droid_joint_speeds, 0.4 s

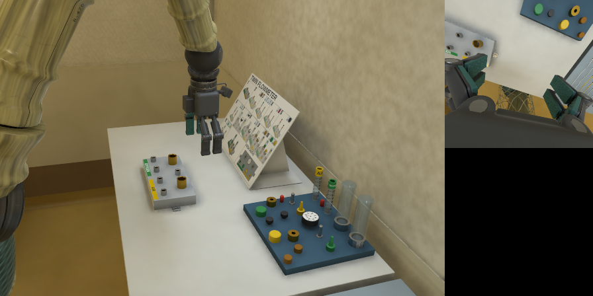R joints 156 12 11 119 -23 -41 54, 629 -195 268, 0 0 -100, -50 -87 0, 112. Torso joints 692. Base. Camera -102 -822 743, 71 54 -45, 62 -78 3

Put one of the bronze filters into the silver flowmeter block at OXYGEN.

[-0.03, 0.20, -0.30, -0.19, -0.05, -0.08, -0.06, 0.00, 0.001, 0.000, 0.000, 0.000]
